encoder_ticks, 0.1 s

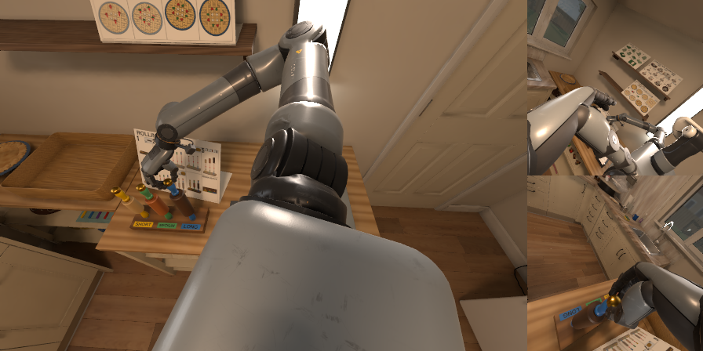R joints 29 97 -49 123 104 -33 -28, 479 -299 324, -1 0 -100, 61 79 0, 18, tips 16 29 123, 25 64 124, 6 64 125, -13 40 59. L joints 16 60 68 114 -38 102 -105, 169 295 835, -27 -93 -24, -96 28 -1, 96, tips 17 13 122, 29 -106 123, 6 -107 125, -18 -107 121. Torso joints 870. Base. Head -71 54. Camera 73 -68 836, 19 -56 -81, -95 -32 0
2378,3155,1488,3444,3228,1672,1732,18,16,29,123,25,64,124,6,64,125,-13,40,59,2229,2728,2821,3346,1613,3207,854,96,17,13,122,29,-106,123,6,-107,125,-18,-107,121,870,0,0,2048,1235,2662

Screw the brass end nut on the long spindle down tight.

2348,3190,1449,3511,2937,1762,2113,4,19,47,118,24,55,121,6,54,121,-13,41,57,2229,2728,2822,3347,1613,3207,855,96,17,13,122,29,-106,123,6,-107,125,-18,-107,121,870,0,0,2048,1237,2661
